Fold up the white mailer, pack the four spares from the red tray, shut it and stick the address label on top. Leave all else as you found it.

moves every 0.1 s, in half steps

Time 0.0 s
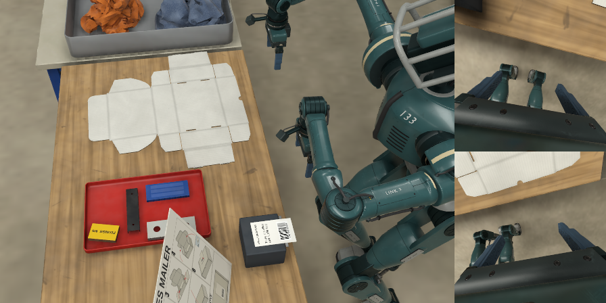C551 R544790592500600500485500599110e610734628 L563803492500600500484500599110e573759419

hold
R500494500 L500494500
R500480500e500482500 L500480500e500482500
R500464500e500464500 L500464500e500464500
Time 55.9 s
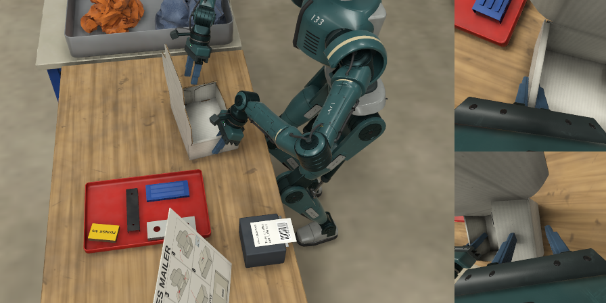C551 R475806579475588459461529587060e503736672 L494827520453587485468500595009e562765468

R501542473477492516500
R501540479485494513500
R501538486495498509495e495524494
R502534493505502506500
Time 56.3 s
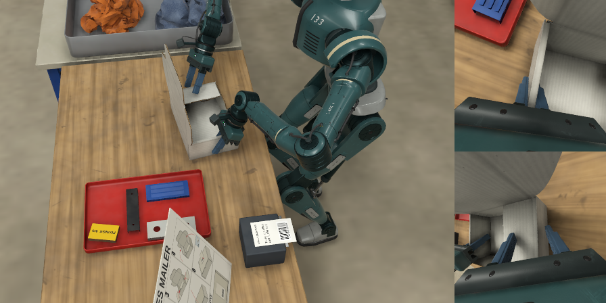C551 R475814575468579448454536581060e503743673 L494827520453587484468500595009e562765468

R503534497514506504488
R501530504519510505500
R499526508522512505500
R499532514526516507500
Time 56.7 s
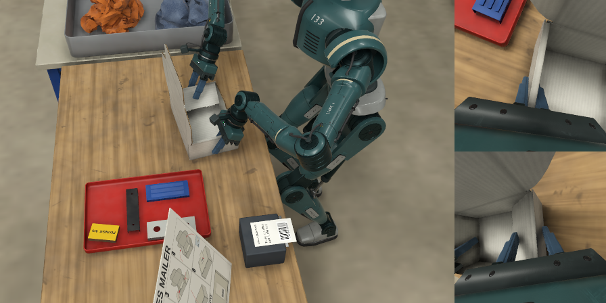C551 R476819575462583459458524587048e501744667 L494827520453587485468500595009e562765468

R498534517530518508500
R499534514533518509500
R499530511535520507497
R499524506532518507500e494496427
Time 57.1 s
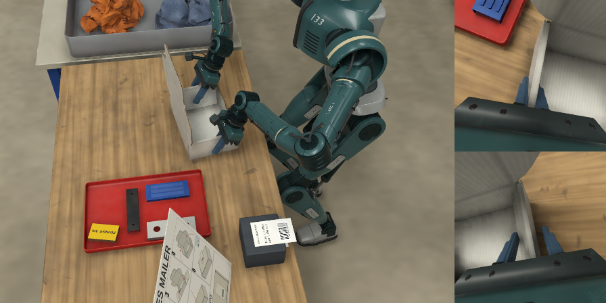C551 R476825578453586483469502595045e499745655 L494827520453587485468500595009e562765468

R500514500526516507460e498492434
R498506501514508504460
R495504507503502500463
R493506511496496498500
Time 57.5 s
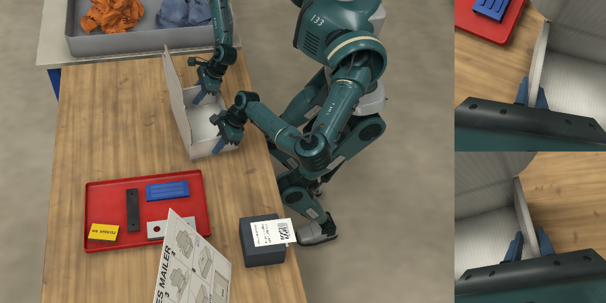C551 R476826578449586493475493597025e498744648 L494827520453587485469500595009e562766468

R495506509493494495500
R497506505495494494500
R495504507496498495500
hold
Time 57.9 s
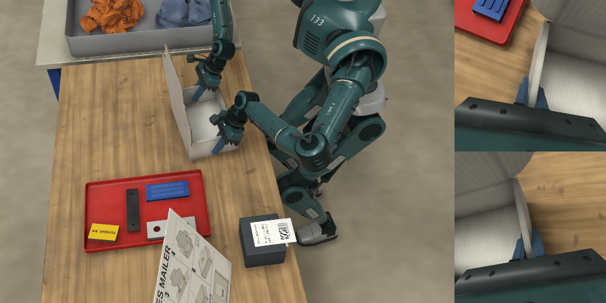C551 R476826579452586484469500595009e499744655 L494827520453587485469500595009e562766468

hold
hold
R492510506502504499507
R494518508
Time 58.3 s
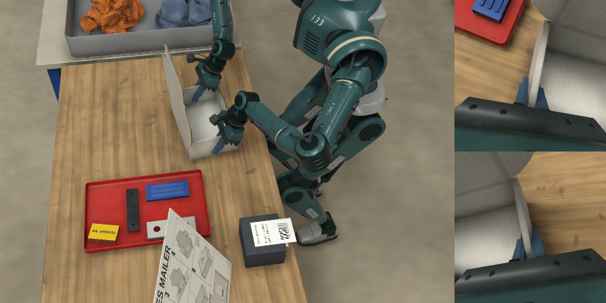C551 R476826579452586484469500595009e499745655 L494827520453587485469500595009e562766468

R492526509
R492532509
R492536509
R493536511
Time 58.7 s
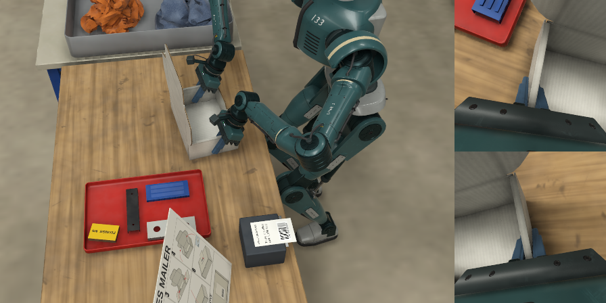C551 R476828579452586484469501595010e499746655 L494827520453587485469499595009e562766468

R492532509502502499507
hold
hold
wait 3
R494516508501502502522 L502512499498500501523
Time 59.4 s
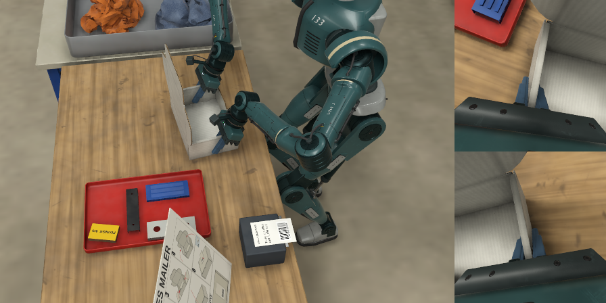C551 R476828579453587484469500595010e499746655 L494827520453587485469499595009e562766468

R497506505 L500506497
R495504504 L500504497
R497494503e500492500 L502494499
R509454505e503464510 L510454502
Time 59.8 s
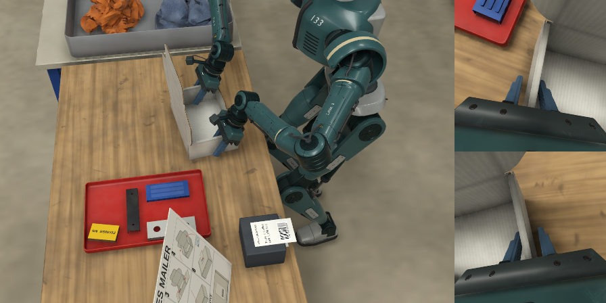C551 R476828579453587486470499596032e499746654 L495826520453587484469500595032e562765468

R520406509497500503533e509438526 L520408509500500500540
R531384521497500500500e516430541 L533386514502504493540
R529390538500502497500 L540394516503510485534
R524422573502504493500 L544428521506516469500
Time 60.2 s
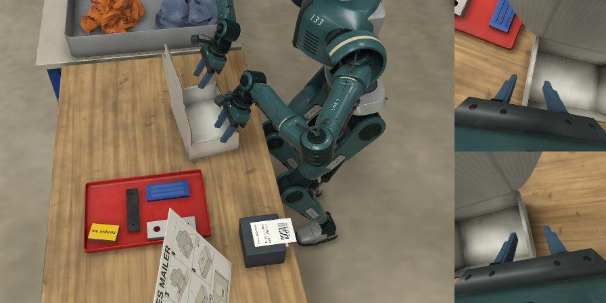C551 R481807584453587486471500596058e502732662 L501806523457589487472500596059e564756466

R520456606502508490500 L545462525508522457500
R516474622501510489500e550486617 L547480528510526450500
R517480627503510487500e563492622 L546486527510526453500
R515480625503508487500e573504619 L528492515506516469500
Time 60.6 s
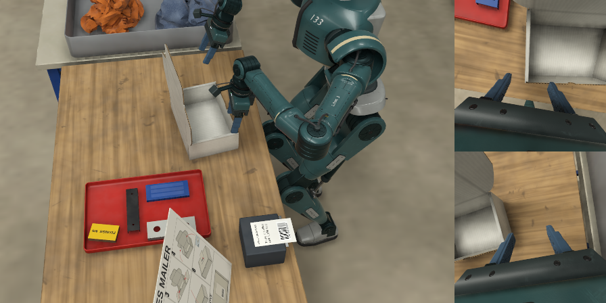C551 R485799608458590490477501597065e512729686 L511800528486599498489500599075e561752467

R517482627503510487500e583516616
R517480627503510487500e591524604
R517480627503510487500e600534599
R517480627503510487500e604546588
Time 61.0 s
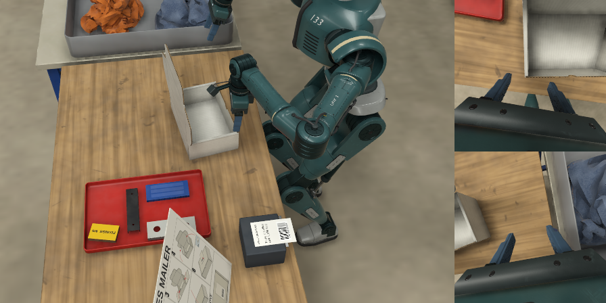C551 R488795634466594494484501599065e531733709 L512799529491600499492500600075e559752468

R517482627503510487500e604554572
R517480627503510487500e603558558
R516482619502508490500
R510488575502506493500
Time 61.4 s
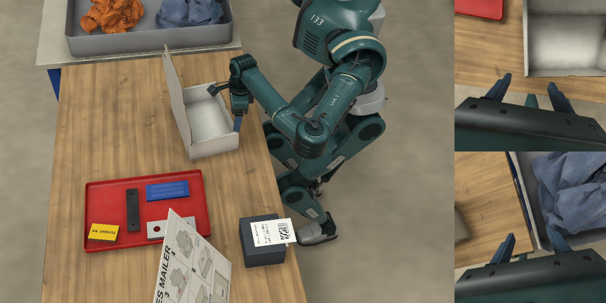C551 R491791660473596497491501600065e552745721 L512799529491600499491500600075e559752468

R504496530
hold
hold
L501500502
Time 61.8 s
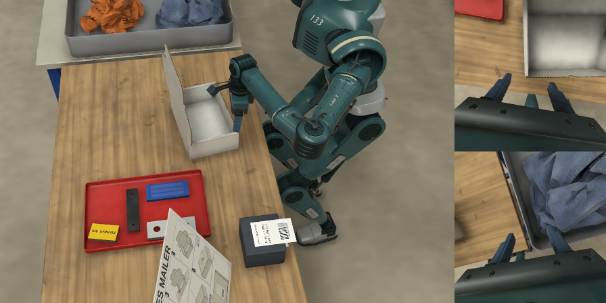C551 R492790663474597498492500600065e554747722 L512799529491600499491500600075e559752468

hold
hold
R500498503
hold
R500500500
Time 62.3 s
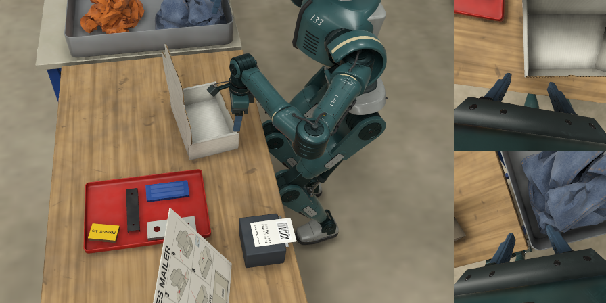C551 R492790664474597498492500600065e554747722 L512799529491600499491500600075e559752468

hold
hold
B502502501
B508507503
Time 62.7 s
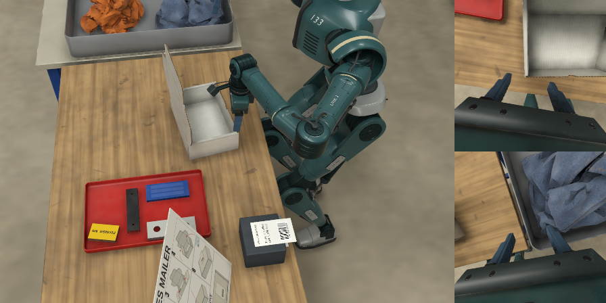C551 R492790663474597498492500600065e554747722 L512799529491600499491500600075e559752468

B516514507
B524521511
B530528514
B535532515
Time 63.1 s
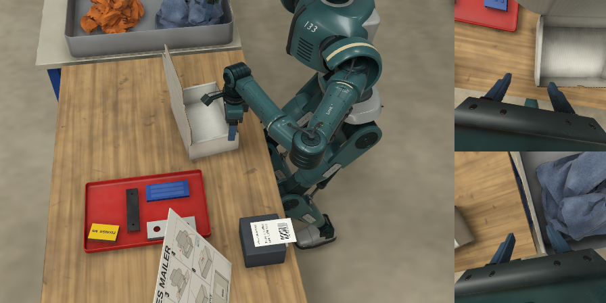C551 R483790651474597497489500599065e543747711 L507799517491600499489500599075e556752457

B538535516
B539535517
B537534517
B533529515
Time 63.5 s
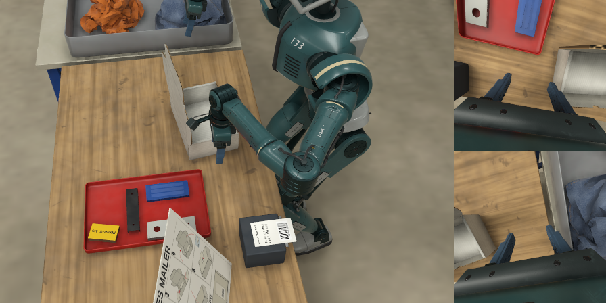C551 R467790627475597496485500599065e525747691 L498799494491600499484500599075e550752438

B527525512
B520518509
B512511506
hold
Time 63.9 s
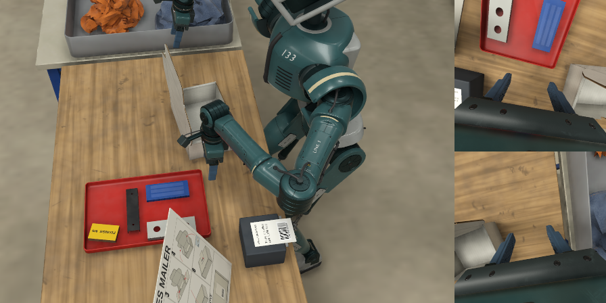C551 R459790613475597496482500598065e514747678 L493800481492600499481500598075e547752426

hold
L456518497500502497497 B500500500
L411538490501504494500
L389550488501504492500
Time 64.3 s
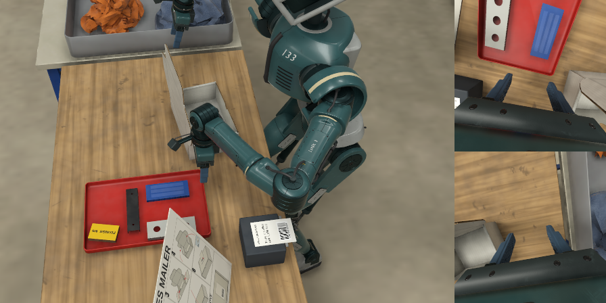C551 R459790613475597495482500598065e514747678 L484803481494600499482500598072e541754429

L390548490501504492500
L391546491501504494500
L397544489501504494500
L434528492
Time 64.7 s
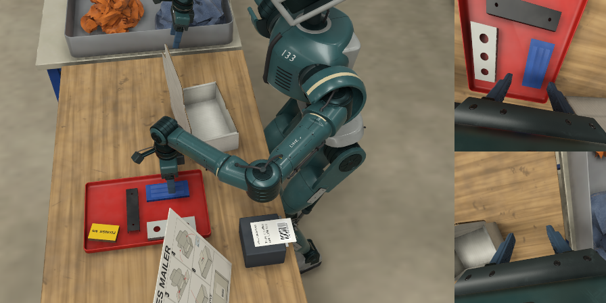C551 R459790613475597495482500598065e514747678 L462813478500600500485500599072e526758440

L475510498
hold
hold
hold
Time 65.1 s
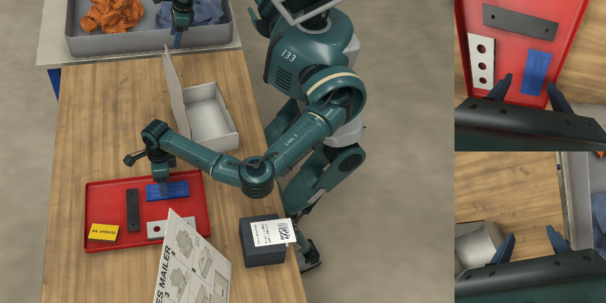C551 R459790613475597495482500598065e514747678 L459814478500600500485500599072e524758442

hold
L500498500
L501496502
hold
hold
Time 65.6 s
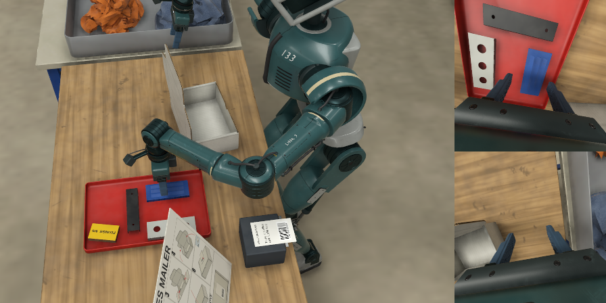C551 R459790613475597495482500598065e514747678 L459813478500600500485500599072e524758441

hold
L507522512
L512544524
L509560521
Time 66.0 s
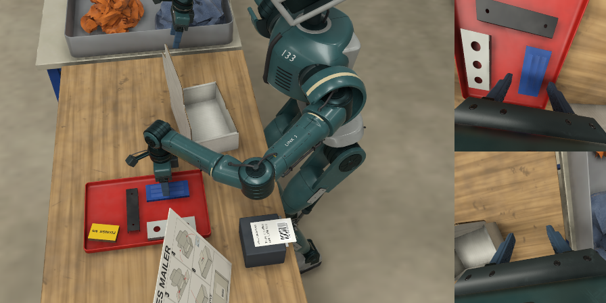C551 R459790613475597495482500598065e514747678 L460818480500600500485500599072e524760442

L504558507500498500500
L502542499
L500524500500500500474
L500512503
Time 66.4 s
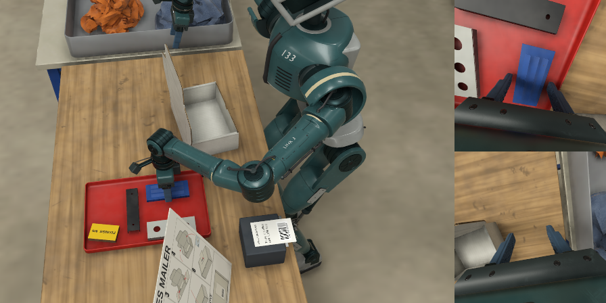C551 R459790613475597495482500598065e514747678 L460827481500600500484500599072e524764443

hold
L500500503
L500490503
L501446502
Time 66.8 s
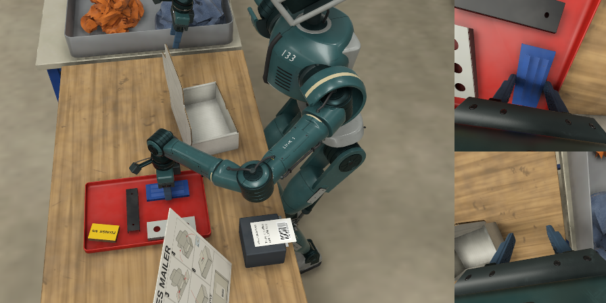C551 R459790613475597495482500598065e514747678 L460827482500600500485500599058e524764443

L509398498500496500500
L539388491500484500500
L575408484500474500500
L606436480500464500500
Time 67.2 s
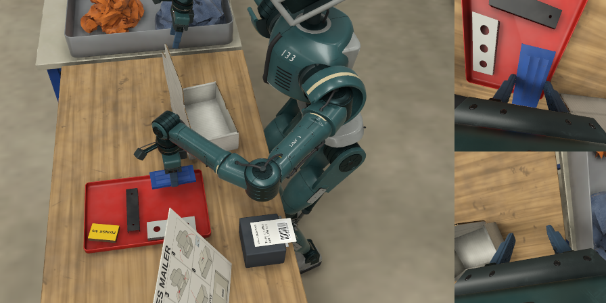C551 R459790613475597495482500598065e514747678 L468807480499600499475500597058e529756437

L621460480500456500500e586482441
L625476487502448499500e589482447
L622484500502442499500
L605494520502440499500
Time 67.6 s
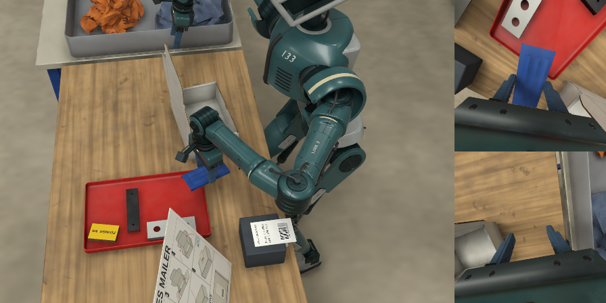C551 R459790613475597495482500598065e514748678 L494801478499600500442500582058e547752426

L583496538502440499500
L552500563500440497500
L522500589502440499500
L490500610500442500500
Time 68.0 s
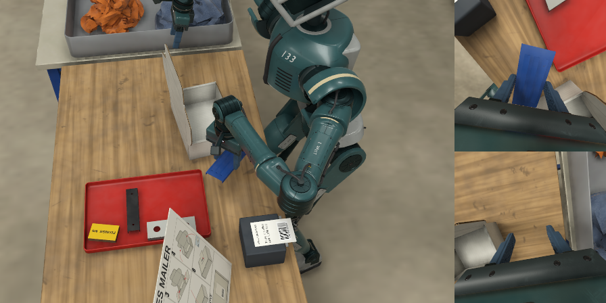C551 R459790613475597495482500598065e514747678 L506800490500600500413500550058e545753427

L472500622500444500500
L460500627500448500500
L456500628501448502500
L456500625501448502500
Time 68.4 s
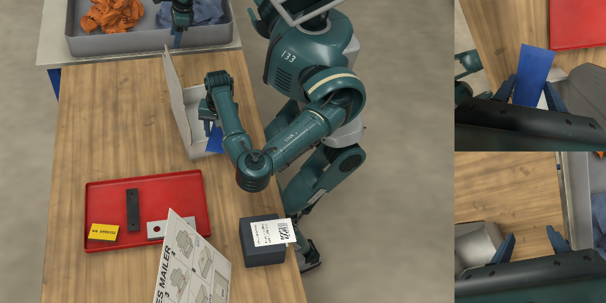C551 R459790613475597495482500598065e514747678 L498801516500600499401501513058e520753446

L457500624501450502500
L459508623501452502500
L460520614503454503500
L470554582503466503500
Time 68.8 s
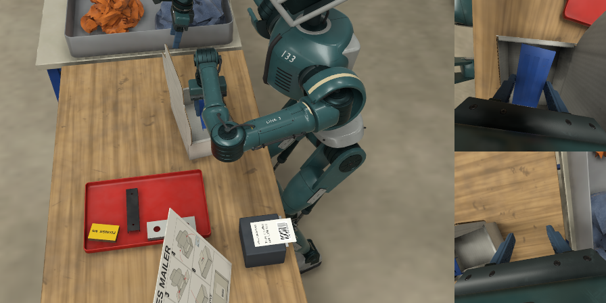C551 R459790613475597495482500598065e514747678 L490803542500600499402500478058e505754469

L483586542501482502500
L494604515503492500500
L498602504
L499574498
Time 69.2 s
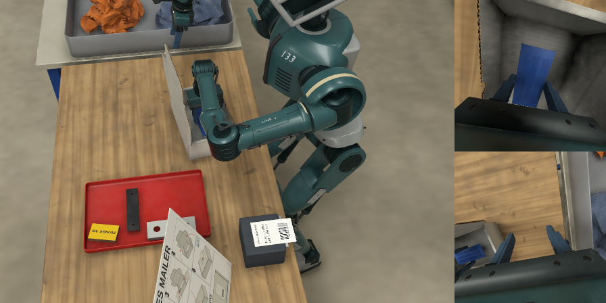C551 R459790613475597495482500598065e514747678 L488822548500600500405500469058e505764475

L499540498
hold
L500504500
hold
hold
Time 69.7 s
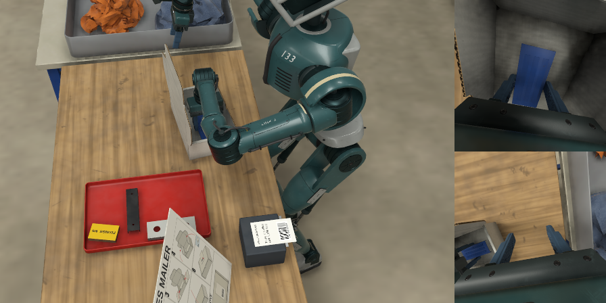C551 R459790613475597495482500598065e514748678 L487828548500600500405500469058e505767475

L500502500500500500514
L500494500
L500450500
L500400497
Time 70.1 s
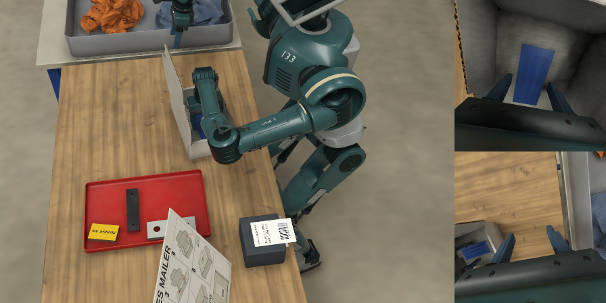C551 R459790613475597495482500598065e514748678 L487824548500600500405500469072e505765475

L504378486500504500496
L511388470499512498500
L526428434499526498500
L539468400500538500500
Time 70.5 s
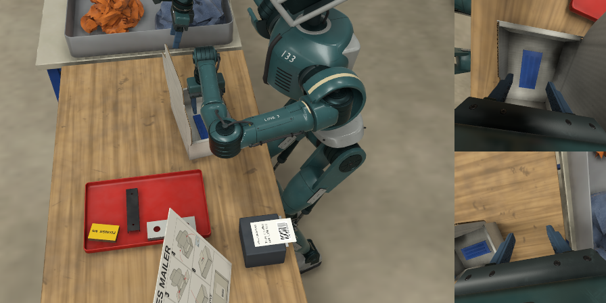C551 R459790613475597495482500598065e514748678 L490802541500600500402500479068e506754468

L547494381500546500500
L547500378499548498500
L547502381499548498500
L547502378499548498500e600496398
